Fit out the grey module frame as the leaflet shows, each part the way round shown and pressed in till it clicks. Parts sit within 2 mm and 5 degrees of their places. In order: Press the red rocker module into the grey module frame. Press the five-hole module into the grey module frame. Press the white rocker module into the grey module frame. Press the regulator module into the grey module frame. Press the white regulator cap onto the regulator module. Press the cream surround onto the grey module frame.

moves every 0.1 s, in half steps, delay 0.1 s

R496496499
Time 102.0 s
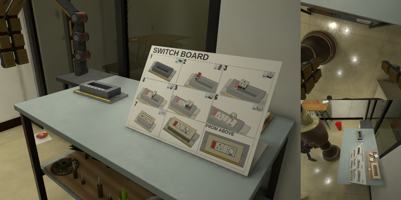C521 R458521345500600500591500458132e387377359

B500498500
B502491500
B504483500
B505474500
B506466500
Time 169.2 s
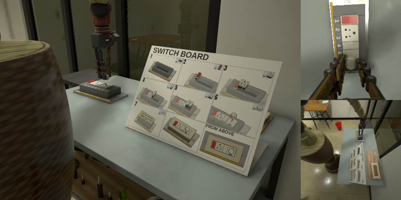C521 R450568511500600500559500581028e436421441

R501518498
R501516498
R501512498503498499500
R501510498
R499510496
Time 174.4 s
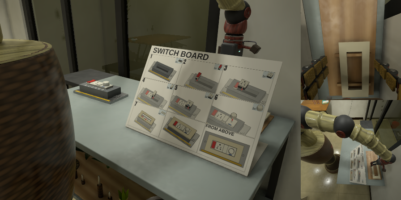C521 R576573463499600501563500578106e504447410

R538548477
R517528487
R504510495
R498498499
hold
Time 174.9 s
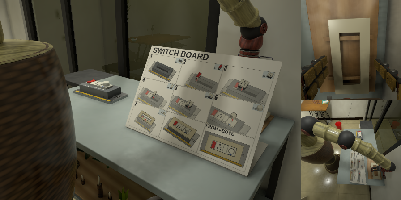C521 R586583457500600500564500577106e509462407

hold
hold
hold
hold
R492496499
R491496501
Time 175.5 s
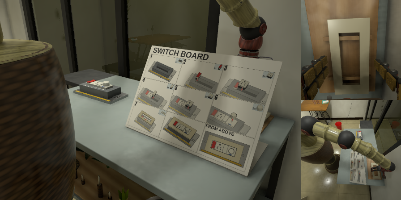C521 R586584457500600500564500577106e509462407

hold
hold
hold
R497500497
R498506495
R497510497
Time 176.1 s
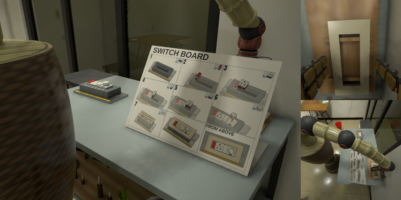C521 R586584458500600500564500577106e509462408

R496510499
R496508499
R496504499
hold
hold
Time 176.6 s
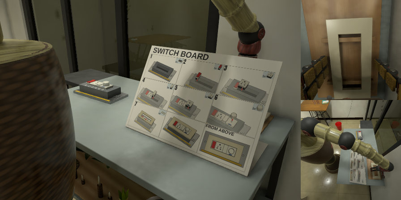C521 R586587458500600500564500577106e509465408

hold
hold
R497496497500500500476
hold
hold
hold
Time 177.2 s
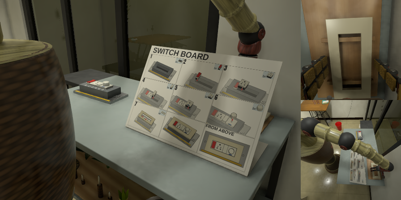C521 R586587458500600500564500577106e509465407

R496494499
hold
hold
hold
hold
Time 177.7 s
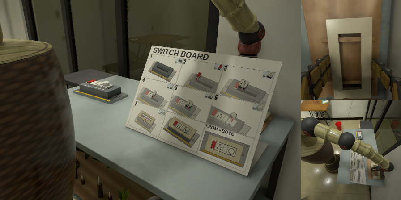C521 R586587458500600500564500577093e509465408

hold
hold
hold
R494488500
R489476502
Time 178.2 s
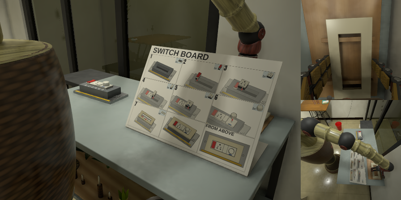C521 R586587458500600500564500577093e509465408

R477450511
R460428518
R439418530
R419426540
R400450550499498502500
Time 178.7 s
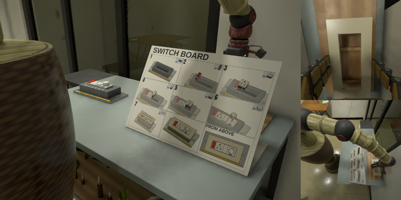C521 R576573463501600500564499577093e505449410

R390474555
R384492555499498502500
R384494555
R382494555499498502500
R381494552
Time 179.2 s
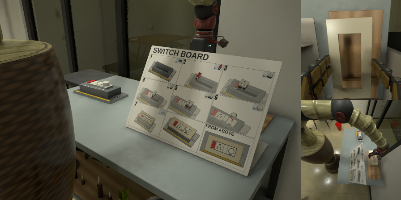C521 R547569478501600500563500578093e490433418

R381496552502498501500
R381496550502498501500
R379494550
R378496549499498502500
R378496547499496502500
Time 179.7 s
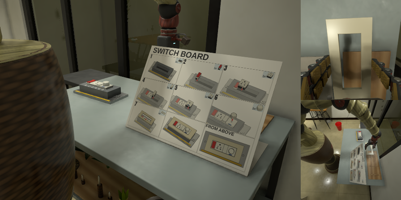C521 R516568492501600500562499579093e474426428

R377498545
R377494545
R375494544502498501500
R376496542
R376496540499498502500
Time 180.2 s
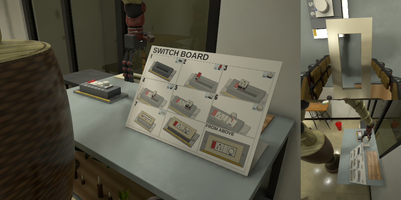C521 R483568504501600500560499580093e456423436

R376496540499498502500
R379498539
R388498531501498503500
R400498527
R423500520501498503500
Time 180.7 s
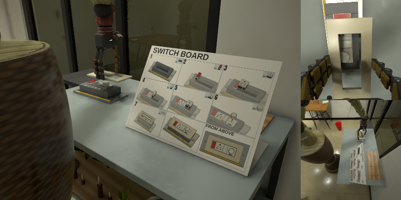C521 R451569514501600500559500581093e437423442

R447502513
R472502507
R489502502
hold
R501498496
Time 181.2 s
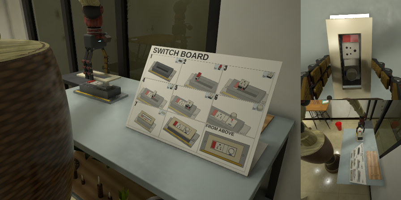C521 R440570518500600500558500581093e430425444

hold
hold
R501496498
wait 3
R501496496
R504496495
hold
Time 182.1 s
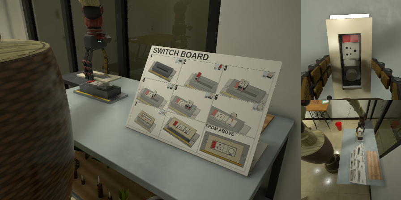C521 R440570517500600500558500581093e430425444

R503496497
hold
hold
R501502498
R501510498
R501516498
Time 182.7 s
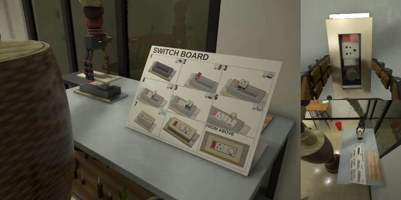C521 R441571517500600500558500581093e431426445

R501520498
R501520496
R501518496
R501512498
R501512496
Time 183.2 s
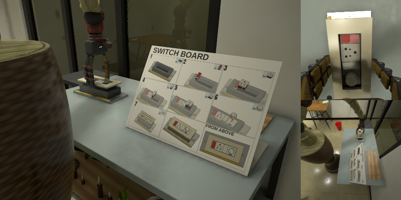C521 R441577518500600500558500581093e431430446

R501512496
R501512496
R499520496501500498500
R499520496
R502518494
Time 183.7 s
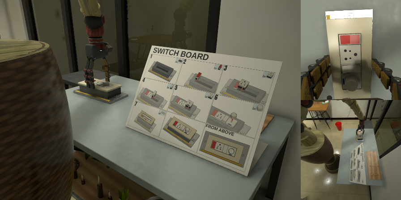C521 R441580517500600500558500581093e431433447

R502522494
hold
R502520494
R501508496
R501496496
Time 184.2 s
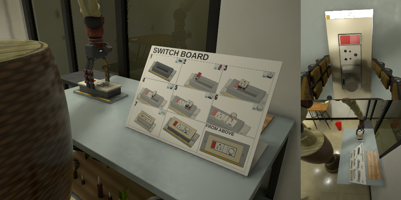C521 R441580518500600500558500581093e431435448

R501492496
R503490497
hold
hold
R500494494
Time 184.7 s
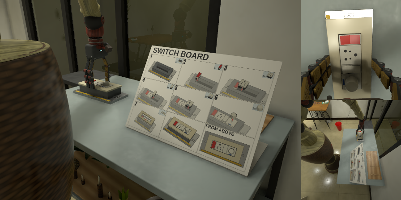C521 R441580518500600500558500581093e431433447

hold
hold
hold
R500494494500500500517
hold
hold
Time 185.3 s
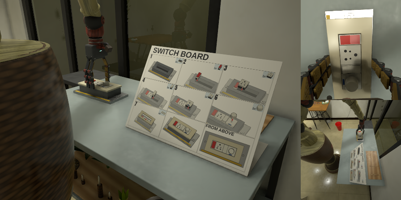C521 R441580517500600500558500581093e431433447

hold
R501494496
hold
hold
hold
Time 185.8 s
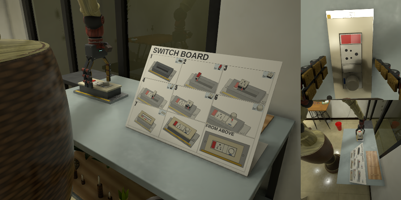C521 R441580517500600500558500581110e431433447

R501492498
R501484498
R501470498
R501448492
R500428483
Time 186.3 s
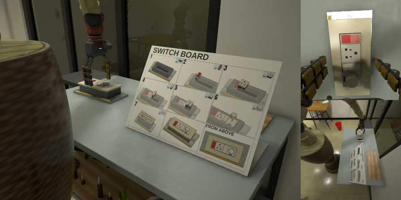C521 R441576517500600500558500581110e431431446

R496416467
R494416456
R495420458500500500500
R496432469
R500456483
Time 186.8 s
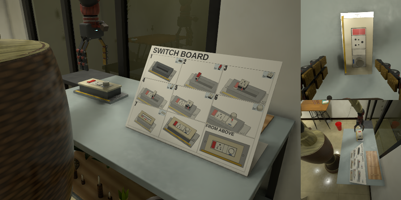C521 R440556509500600501558499581110e430412437

R500478494
hold
hold
hold
hold
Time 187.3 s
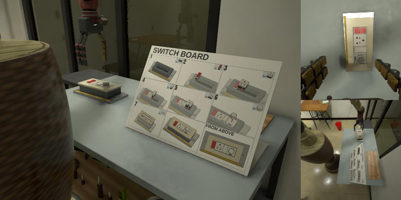C521 R439552508500600500558500581110e429408434

hold
hold
hold
hold
hold
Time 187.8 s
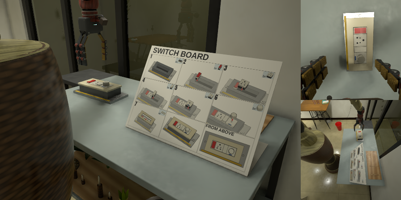C521 R439552508500600500558500581110e429408434

hold
hold
hold
hold
hold
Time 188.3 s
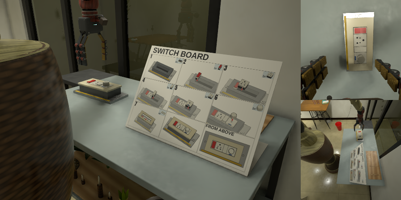C521 R439552508500600500558500581110e429408434

done
